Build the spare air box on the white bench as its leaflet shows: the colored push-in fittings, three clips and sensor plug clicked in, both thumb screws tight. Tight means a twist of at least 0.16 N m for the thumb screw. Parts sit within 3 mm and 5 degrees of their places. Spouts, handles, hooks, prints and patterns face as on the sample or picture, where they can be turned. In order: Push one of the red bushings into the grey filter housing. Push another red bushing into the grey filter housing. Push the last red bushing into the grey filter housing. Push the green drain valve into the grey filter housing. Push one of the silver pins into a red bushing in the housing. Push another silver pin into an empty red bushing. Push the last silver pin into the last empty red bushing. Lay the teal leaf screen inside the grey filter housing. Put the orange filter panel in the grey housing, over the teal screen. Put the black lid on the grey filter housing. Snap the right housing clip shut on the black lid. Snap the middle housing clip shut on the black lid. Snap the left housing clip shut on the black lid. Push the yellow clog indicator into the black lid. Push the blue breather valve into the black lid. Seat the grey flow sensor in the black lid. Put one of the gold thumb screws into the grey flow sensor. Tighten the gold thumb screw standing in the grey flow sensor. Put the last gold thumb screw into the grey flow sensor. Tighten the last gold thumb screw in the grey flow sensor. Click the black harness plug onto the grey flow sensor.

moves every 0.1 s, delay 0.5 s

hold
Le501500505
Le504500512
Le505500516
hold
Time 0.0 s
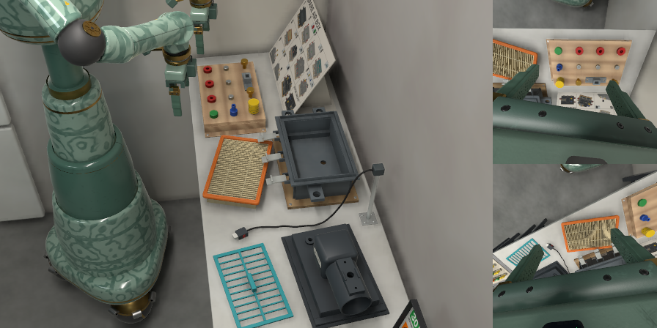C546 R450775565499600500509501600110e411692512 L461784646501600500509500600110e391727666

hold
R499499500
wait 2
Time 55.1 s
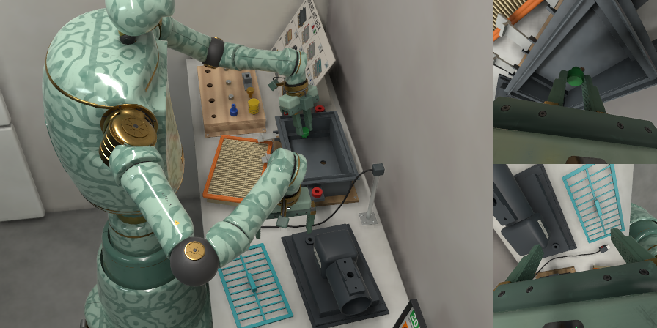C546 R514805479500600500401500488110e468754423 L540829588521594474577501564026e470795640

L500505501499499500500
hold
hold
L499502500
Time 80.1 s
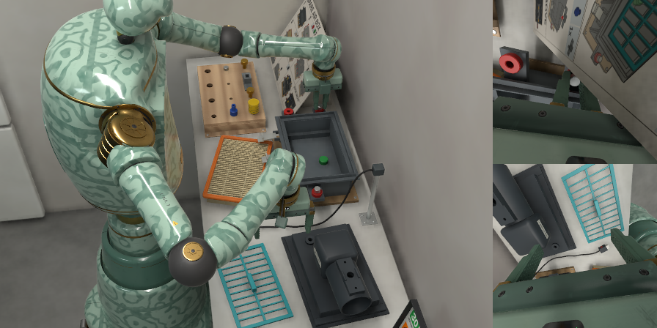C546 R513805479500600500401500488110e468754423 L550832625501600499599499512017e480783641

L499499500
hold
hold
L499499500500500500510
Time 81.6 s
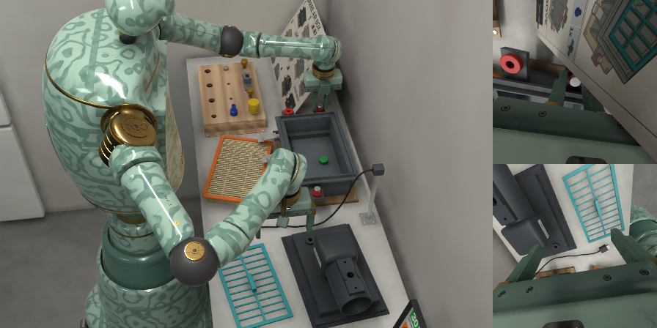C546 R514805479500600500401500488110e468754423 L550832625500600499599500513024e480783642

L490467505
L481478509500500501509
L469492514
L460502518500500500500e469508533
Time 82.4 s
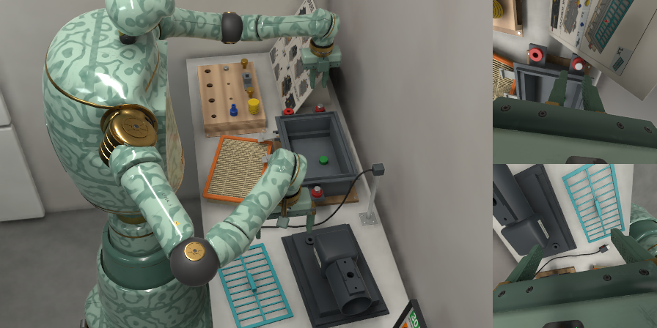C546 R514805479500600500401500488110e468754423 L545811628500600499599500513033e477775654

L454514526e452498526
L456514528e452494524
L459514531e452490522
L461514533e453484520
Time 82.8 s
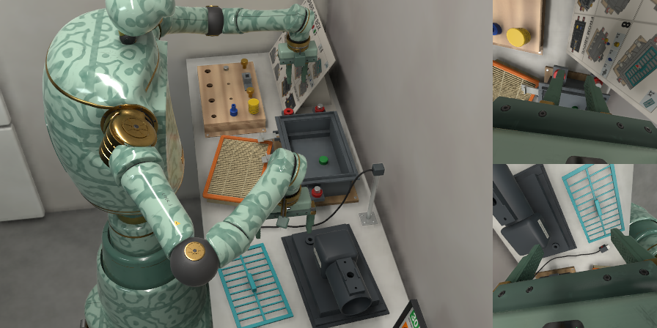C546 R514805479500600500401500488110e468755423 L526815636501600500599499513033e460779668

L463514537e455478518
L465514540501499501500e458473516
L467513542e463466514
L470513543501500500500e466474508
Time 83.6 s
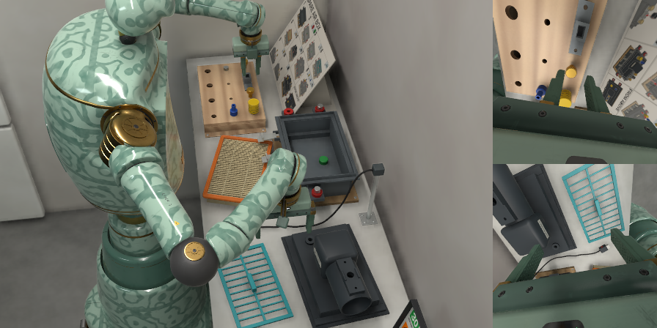C546 R514805479500600500401500488110e468755423 L493827663500600500599500513033e422765685

L479517528
L489518513
L496512504
L499504501
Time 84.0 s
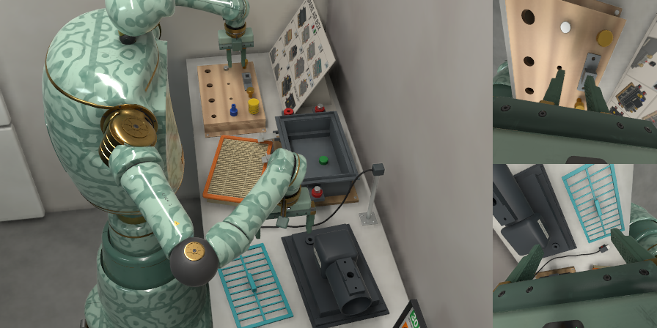C546 R514805479500600500401500488110e468754423 L482832681501600500599499512033e408766684

hold
hold
hold
hold
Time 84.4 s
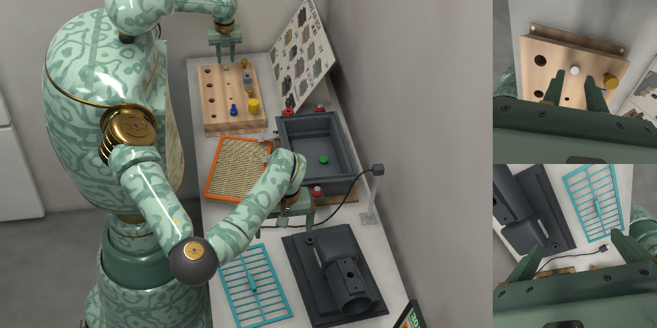C546 R514805479500600500401500488110e468754423 L475838691501600500599499513033e404771681

hold
L500500499
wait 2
L500499500
hold
L500501500
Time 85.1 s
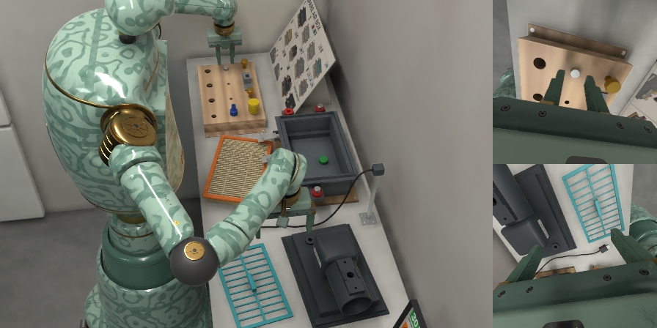C546 R514805479500600500401500488110e468754423 L475839692501600500599499513033e404771681

L500504500
L500508500
L500511499
L500512499
L500510500
L500506500
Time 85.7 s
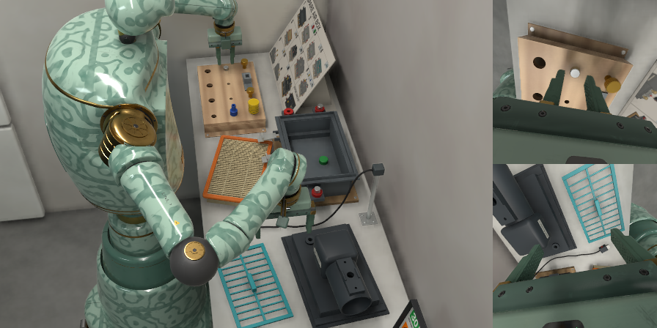C546 R514805479500600500401500488110e468754423 L475839691500600500599500513033e404771681

hold
hold
L500499500500500500467
hold
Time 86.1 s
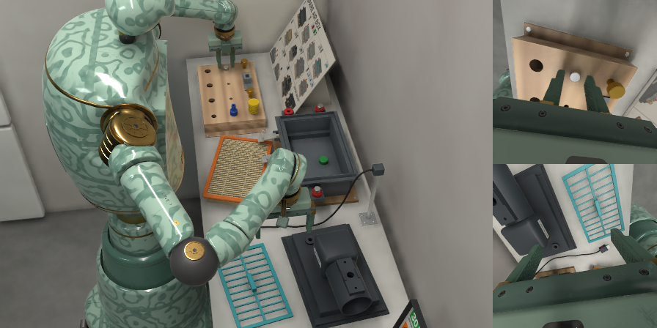C546 R514805479500600500401500488110e468754423 L475844691500600500599500513033e405773680

hold
hold
hold
hold
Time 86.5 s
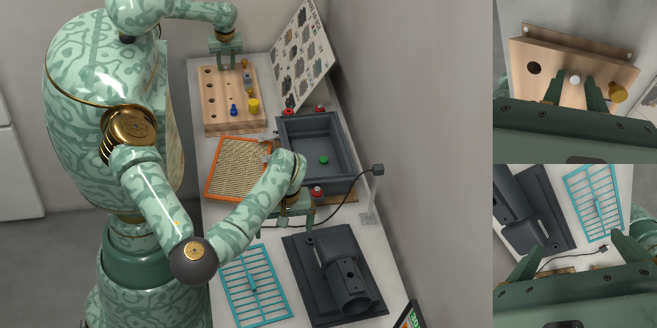C546 R514805479500600500401500488110e468754423 L475845691500600500599500513019e405774680

L499496500
L499491500
L500483500
L501475499
L504472494
L510474486
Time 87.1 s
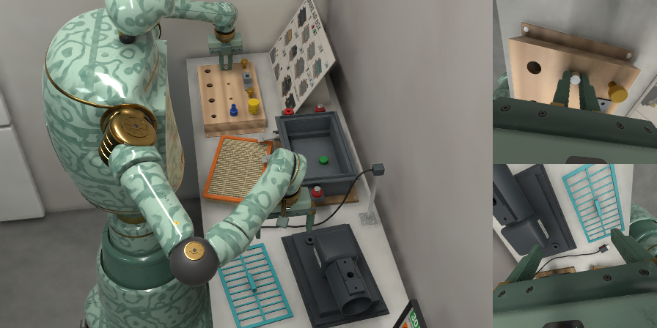C546 R514805479500600500401500488110e468754423 L475844691500600500599499513016e405773680

L519480475
L525485466e526481511
L527490465
L524493467e528486507
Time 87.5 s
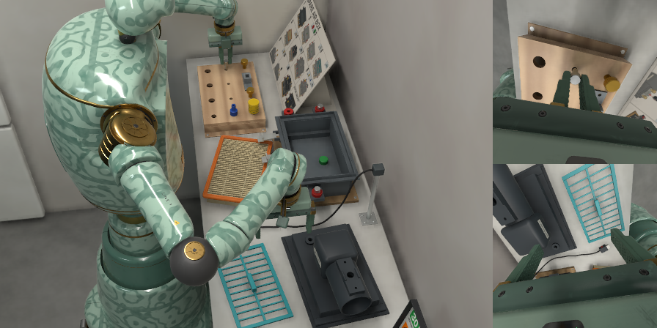C546 R514805479500600500401500488110e468754423 L476835690501600500599499513016e404769682

L523494468e525510499
L527494463e527531492
L532493458e535535488
L534492455e540533484
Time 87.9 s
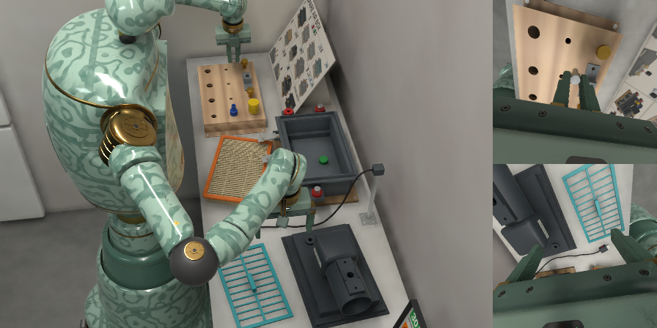C546 R514805479500600500401500488110e468755423 L485829678500600501599500513016e414760686

L535491454e543529481
L534491454e546525478
L534491454
L534491454
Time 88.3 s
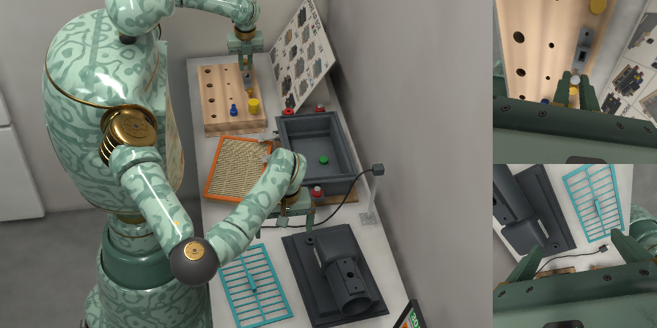C546 R514805479500600500401500488110e468755423 L495827663500600501599500513016e426768684

L534491454
L532492455
L530494458
L520502471e523509476
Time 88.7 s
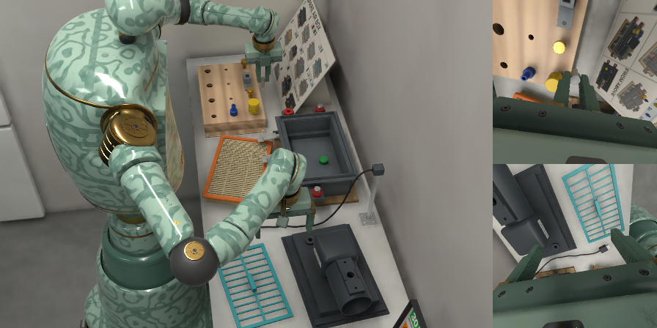C546 R514805479500600500401500488110e468755423 L509823644500600501599500513016e445779675

L510510486
L502509496
hold
hold
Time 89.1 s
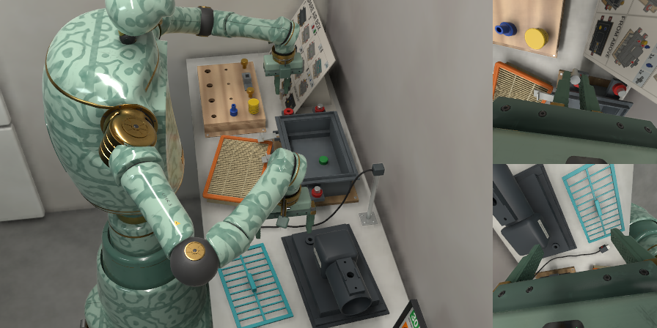C546 R514805479500600500401500488110e468755423 L523820625500600501599500513016e464781663

hold
hold
hold
L499500501
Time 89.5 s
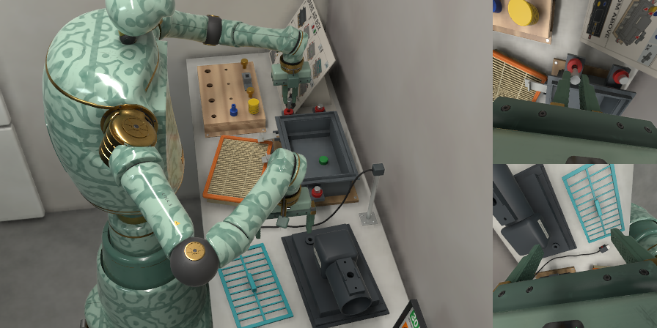C546 R514805479500600500401500488110e468755423 L526823621500600501599500513016e466784659

hold
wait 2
L500503500
L500507500
L499510500
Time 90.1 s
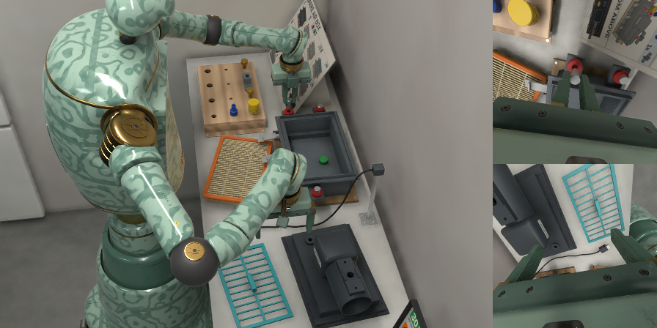C546 R514805479500600500401500488110e468755423 L525823622500600501599500513016e465784659

L499511500
L500512500
L500515500
L499519500
L499522500
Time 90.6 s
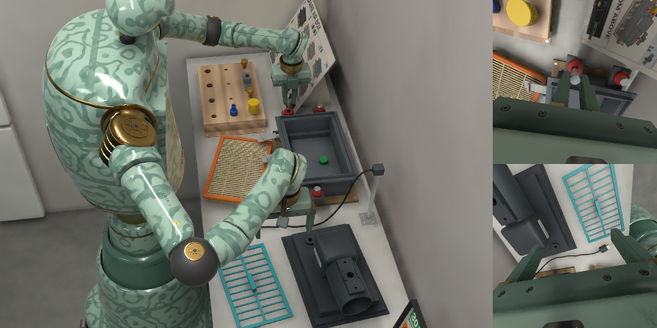C546 R514805479500600500401500488110e468755423 L525826622500600500599500513016e465786658

L499519500
L499517501
hold
hold
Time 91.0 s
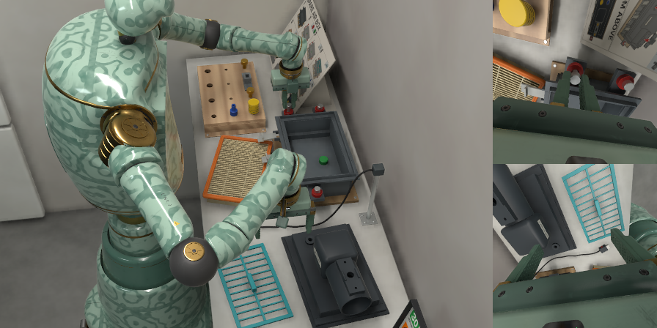C546 R513805479500600500401500488110e468755423 L525830622500600500599500513016e463788657

L499510501
L499506501
L500502501
L500498500
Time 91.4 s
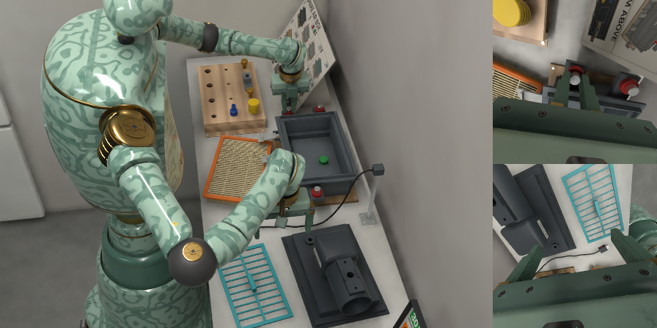C546 R513805479500600500401500488110e468755423 L526833622501600500599499513017e463789656

hold
hold
hold
L499498501500500500510
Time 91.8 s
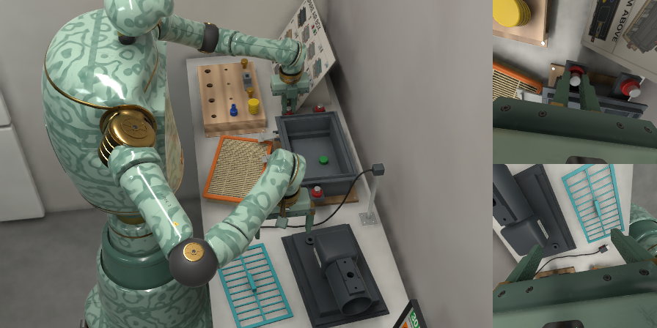C546 R514805479500600500401500488110e468755423 L525833622500600500599500513016e463789656

L499498501500500500508
hold
hold
L500500500
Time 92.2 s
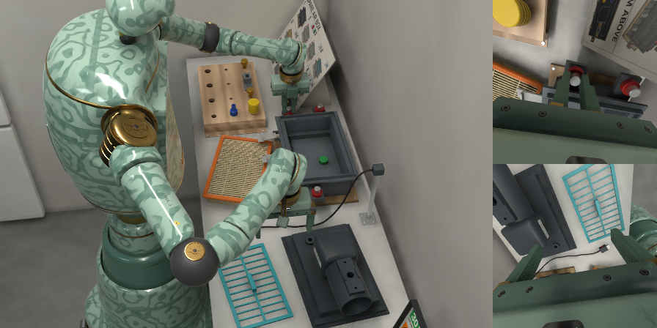C546 R514805479500600500401500488110e468755423 L526833622500600500599500513016e463789657

hold
hold
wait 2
L500500499
hold
